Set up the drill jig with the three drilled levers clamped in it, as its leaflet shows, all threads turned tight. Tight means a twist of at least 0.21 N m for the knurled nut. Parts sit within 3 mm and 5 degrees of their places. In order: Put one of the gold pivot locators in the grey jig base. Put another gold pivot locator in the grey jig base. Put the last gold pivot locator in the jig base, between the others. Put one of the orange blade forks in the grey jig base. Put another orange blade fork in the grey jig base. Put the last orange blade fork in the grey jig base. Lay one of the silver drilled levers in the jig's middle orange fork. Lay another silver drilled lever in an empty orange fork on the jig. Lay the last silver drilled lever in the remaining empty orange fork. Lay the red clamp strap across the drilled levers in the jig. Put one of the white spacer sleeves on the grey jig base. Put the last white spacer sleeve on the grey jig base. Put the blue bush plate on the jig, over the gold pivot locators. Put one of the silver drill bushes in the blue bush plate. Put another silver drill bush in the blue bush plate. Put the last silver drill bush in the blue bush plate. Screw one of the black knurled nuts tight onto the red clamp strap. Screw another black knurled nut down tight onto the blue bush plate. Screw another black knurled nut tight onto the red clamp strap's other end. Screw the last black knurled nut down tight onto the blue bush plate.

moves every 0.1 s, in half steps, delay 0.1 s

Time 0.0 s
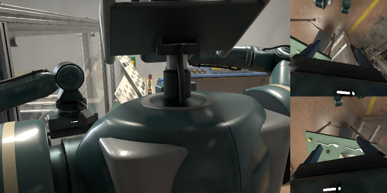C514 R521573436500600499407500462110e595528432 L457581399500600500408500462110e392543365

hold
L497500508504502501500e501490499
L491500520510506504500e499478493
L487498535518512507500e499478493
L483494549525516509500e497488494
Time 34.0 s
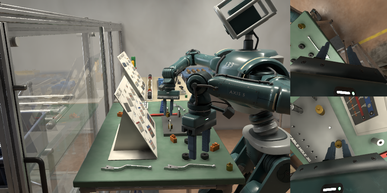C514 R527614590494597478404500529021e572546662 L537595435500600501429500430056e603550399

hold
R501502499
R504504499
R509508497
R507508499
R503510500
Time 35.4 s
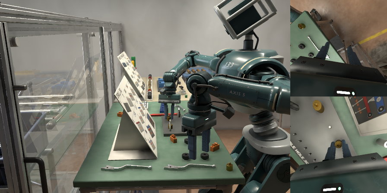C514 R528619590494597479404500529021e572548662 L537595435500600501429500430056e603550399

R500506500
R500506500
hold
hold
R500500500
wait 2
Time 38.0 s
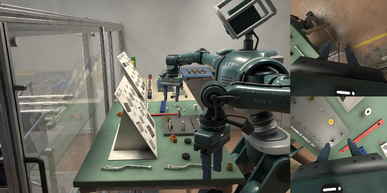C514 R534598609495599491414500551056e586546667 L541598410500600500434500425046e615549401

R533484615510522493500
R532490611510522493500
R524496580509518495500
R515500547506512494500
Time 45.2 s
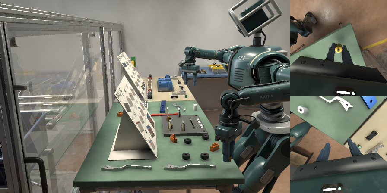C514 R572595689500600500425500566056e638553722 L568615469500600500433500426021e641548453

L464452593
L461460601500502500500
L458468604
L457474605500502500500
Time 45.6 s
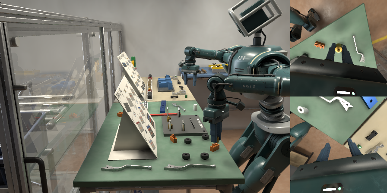C514 R572595689500600500425500566056e638553722 L561605488500600499432500427021e628551452

L458478607e391506519
L457482608501502501500e391500528
L457486608e390498539
L457492608501502499500e389500549
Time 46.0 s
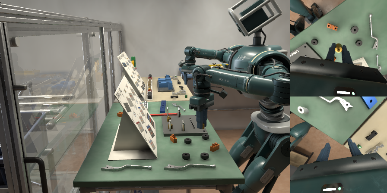C514 R572594689500600500425500566056e638553722 L553600510500600499431499428021e605552457

L457494608501504499500
L457496608
L457498608
L457504608501502501500
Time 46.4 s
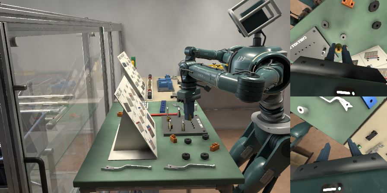C514 R572595689500600500425500566056e637554722 L544598533501600500430500429021e583552469

L457510608
L458516607501502501500
L460520602
L463526594500502503500e455506583
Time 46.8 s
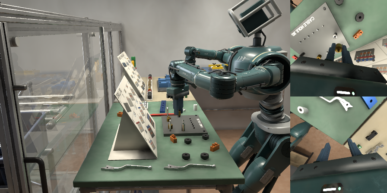C514 R572595689500600500425500566056e637554722 L535600556501600500429500430021e566554487

L467532579e466506571
L476538559501502501500
L484542538
L490538521500502500500
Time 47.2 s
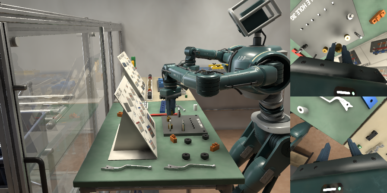C514 R572595689500600500425500566056e638553722 L529607573500600500428500431021e558556503

L496532507500502500500
L499522501
L499512499
L500506500
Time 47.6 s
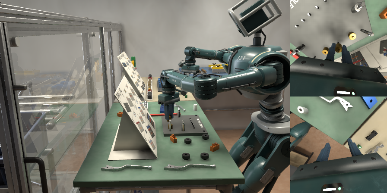C514 R572595689500600500425500566056e638553722 L527613576500600500427500431021e557559506

hold
hold
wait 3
L500502500
L503506503
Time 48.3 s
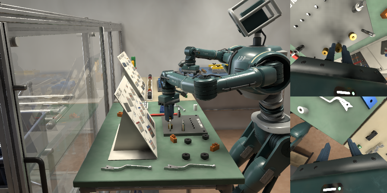C514 R572595689500600500425500566056e638553722 L527614576500600500427500431021e557560506

L504510501
L504510501
L500510500
L500510500
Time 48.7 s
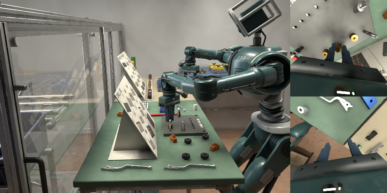C514 R572595689500600500425500566056e638553722 L528616576500600500427500431021e557561506

L500510500
L500510500
L500510500
L500512500
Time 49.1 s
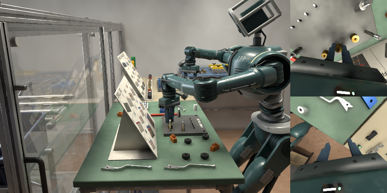C514 R572595689500600500425500566056e638553722 L528618576500600500427500431021e557562506

L500510500
L500508500
hold
hold
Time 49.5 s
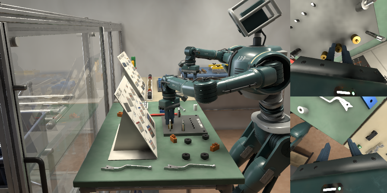C514 R572595689500600500425500566056e638553722 L528620576500600500427500431021e558563507

L500502500500500500519
hold
hold
hold
hold
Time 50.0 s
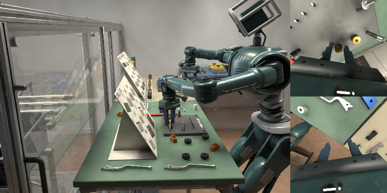C514 R572595689500600500425500566056e638553722 L528620576500600500427500431040e558563507

hold
L500498500
L500496500
L500494500
L499486499
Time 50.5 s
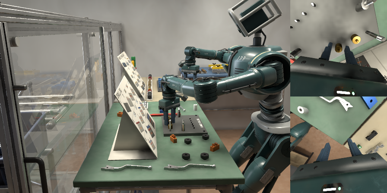C514 R572595689500600500425500566056e638553722 L528620576500600500427500431040e558563507

L500476497500502500500
L500460494500508500500
L500446486500514500500
L501438460500518500500e509466466
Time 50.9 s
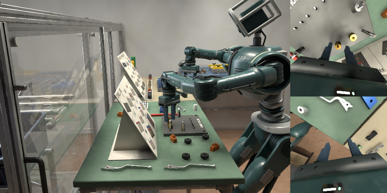C514 R572595689500600500425500566056e638553722 L528613576500600500425500434040e557560506

L501440432500520500500e521462441
L500454408500520500500
L502470395500518500500
L502488390500518500500
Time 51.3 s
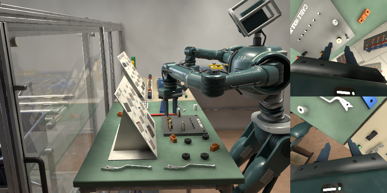C514 R572595689500600500425500566056e638553722 L528603560499600500416500445040e561554495

L502502393500520500500
L500516405499520499500
L500526422499518499500
L501536446499518499500
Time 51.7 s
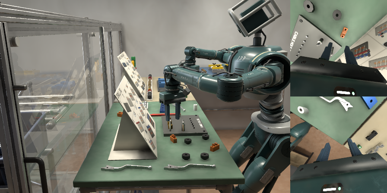C514 R572594689500600500425500566056e638553722 L528603539499600500409500458040e572554479

L502538465500518500500
L500534480500516500500
L500526492500510500500
L499518499
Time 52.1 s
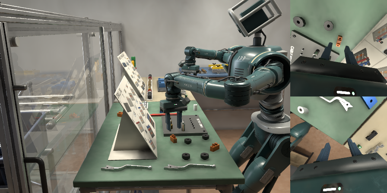C514 R572594689500600500425500566056e638553722 L528611532500600501405500469040e577557474

L500510500499502501500
hold
L500500500500500500500
hold
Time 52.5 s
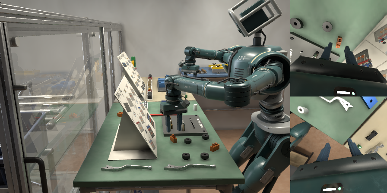C514 R572595689500600500425500566056e638553722 L528613532499600500404499470040e577558474

hold
L499508501e497498503
L499520501e497498503
L499534501
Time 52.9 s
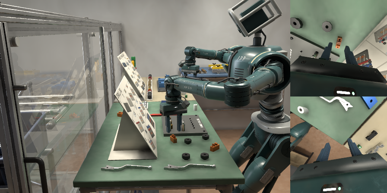C514 R572594689500600500425500566056e638553722 L528614532500600500405500470040e577558474

L499544501
L499542501
L500532500
L500518500
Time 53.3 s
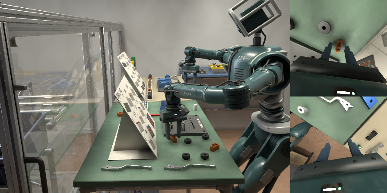C514 R572595689500600500425500566056e638553722 L528622533500600500405500470040e577560475

L500510500
hold
hold
hold
L500500500500500500460
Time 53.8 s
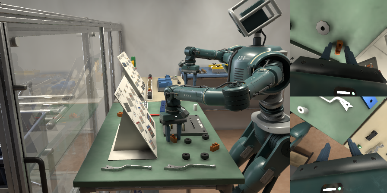C514 R572595689500600500425500566056e638553722 L528624533500600500405500470040e577562475

hold
hold
hold
hold
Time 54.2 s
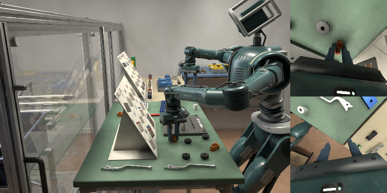C514 R572595689500600500425500566056e638553722 L528624533500600500405500470017e577562475

hold
L500494500500502500500
L500486500500506500500
L503470503500508500500
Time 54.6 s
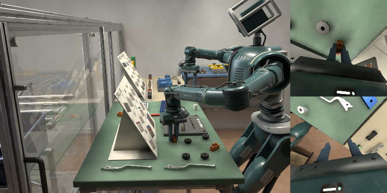C514 R572595689500600500425500566056e638553722 L528624533500600500404500470015e577562475

L504456507500510500500
L511442517500510500500
L519432531500510500500
L530432549500510500500
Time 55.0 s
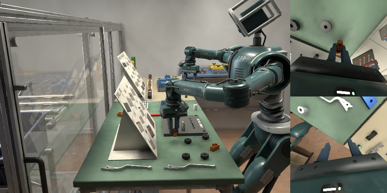C514 R572595689500600500425500566056e638553722 L529615534499600500403500477015e577559475

L538440563500510500500
L547452572499510499500e470478532
L551464579500510500500e467478538
L552478583501510499500
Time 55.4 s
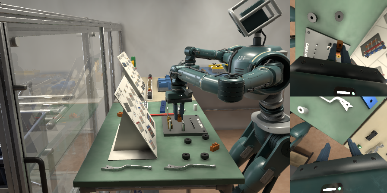C514 R572595689500600500425500566056e638553722 L537602546499600500401499484015e572554479

L555490586501508499500
L554502584500508500500
L552518580500510500500
L544532569501510499500
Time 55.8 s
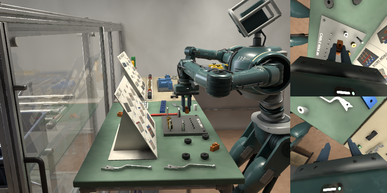C514 R572594689500600500425500566056e637554722 L548600564499600500400499490015e564552490

L533542554501510499500
L523546536500510500500
L514546520500510500500
L507538510501508501500
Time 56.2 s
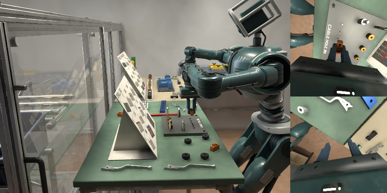C514 R572595689500600500425500566056e637554722 L556608576500600500400500498015e559557500

L503530503500506500500
L501520501500504500500
L500512500
hold
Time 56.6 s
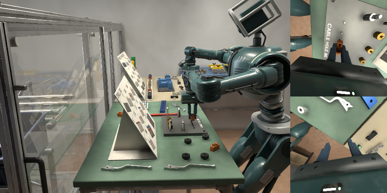C514 R572595689500600500425500566056e637554722 L557615577500600500400500503015e559561501

L499500499
hold
L500500500
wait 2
L500502500
L499506501501502499500
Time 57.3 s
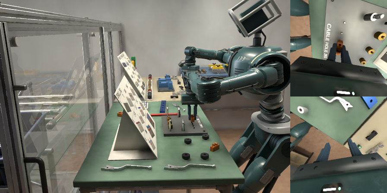C514 R572595689500600500425500566056e638554722 L557615577500600500400500503015e559561501

L499508501
L499508501
L500510500
L500510500501500501500
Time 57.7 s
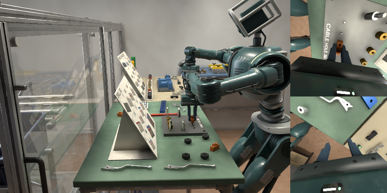C514 R572595689500600500425500566056e638554722 L556617577500600501400500504015e559562501

L500510500
L500510500
L500508500
L500506500
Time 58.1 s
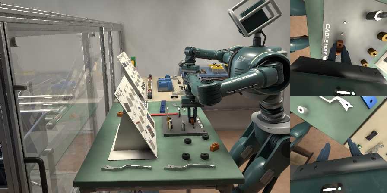C514 R572595689500600500425500566056e638554722 L556619577500600501400500504015e560563501

hold
hold
L500502500500500500525
hold
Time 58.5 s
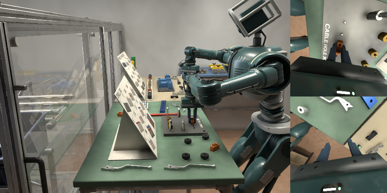C514 R572595689500600500425500566056e638554722 L556620577500600501400500504016e560564501

hold
hold
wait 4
L500498500
L500496500
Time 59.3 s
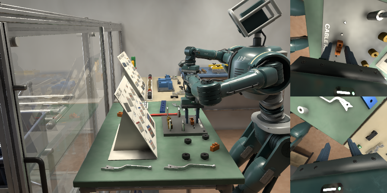C514 R572595689500600500425500566056e638554722 L556620577500600501400500504040e560564501

L500490500
L500484500
L502474493
L505466482e505474482
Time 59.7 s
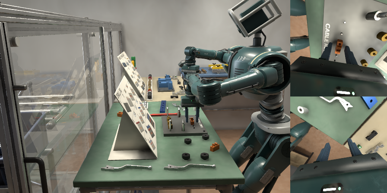C514 R572595689500600500425500566056e638554722 L556618577500600501400499504040e560563501

L508464459
L511470431
L516478410499508499500
L517484400499522499500
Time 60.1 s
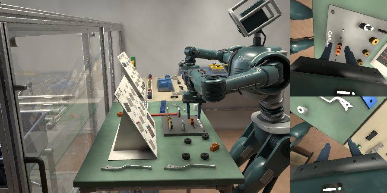C514 R572595689500600500425500566056e638553722 L558611569499600501400499504040e563558492

L518490397500532500500
L518494394499534499500
L519496393499536499500
L519496393499536499500
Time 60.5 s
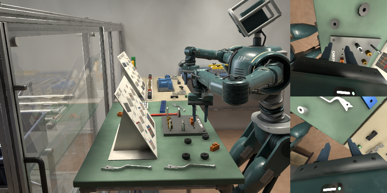C514 R572595689500600500425500566056e638553722 L561609547500600501403500523040e579556473

L519498396499536499500
L518502397497536500500
L517504406499536501500
L514506417500536500500
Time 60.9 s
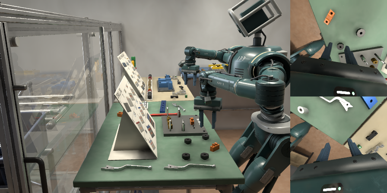C514 R572595689500600500425500566056e638553722 L565608525500600501412500547040e601555458

L511506431499536499500
L508508445497536500500
L506512461499532501500
L505516476500526500500
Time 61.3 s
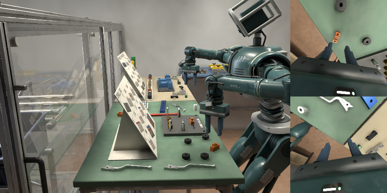C514 R572595689500600500425500566056e638553722 L567610510500600500427500568040e618553453

L502514487500516500500
L501510496
L500506500
hold
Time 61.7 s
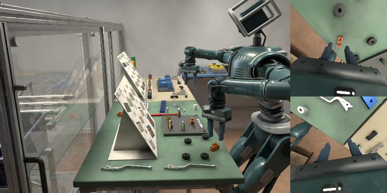C514 R572595689500600500425500566056e638553722 L568612506500600500436500577040e622553453

hold
hold
L499508501
L497520503
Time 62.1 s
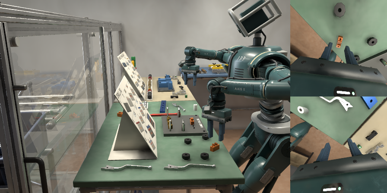C514 R572595689500600500425500566056e638553722 L568613506500600500436500577040e621553453

L496536501
L497544500
L499542501
L499532501
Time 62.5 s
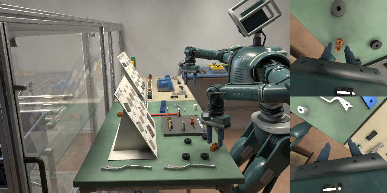C514 R572595689500600500425500566056e638553722 L567621507500600500436500577040e620554453

L500518500
L500508500
L500502500
hold
